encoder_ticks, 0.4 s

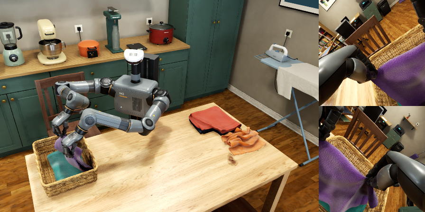R joints 75 68 -56 117 58 -99 88, 605 -201 963, 5 -3 -100, 87 -48 6, 0, tips 15 37 124, 24 51 125, 6 51 125, -13 48 121. L joints 79 19 -39 69 53 -78 19, 709 -63 960, 6 -3 -100, -82 57 -6, 0, tips 15 -39 124, 23 -46 123, 6 -54 127, -13 -48 121. Torso joints 473. Base. Camera 1532 722 1915, -80 -29 -53, -36 93 3
2900,2825,1407,3378,2708,923,3051,0,15,37,124,24,51,125,6,51,125,-13,48,121,2941,2264,1602,2839,2645,1165,2265,0,15,-39,124,23,-46,123,6,-54,127,-13,-48,121,473,0,0,2048

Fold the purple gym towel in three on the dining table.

2908,2821,1413,3374,2721,911,3048,0,21,73,106,22,29,114,6,40,119,-13,48,121,2946,2267,1604,2841,2649,1155,2264,0,21,-75,106,22,-29,114,6,-38,119,-13,-49,121,473,0,0,2048
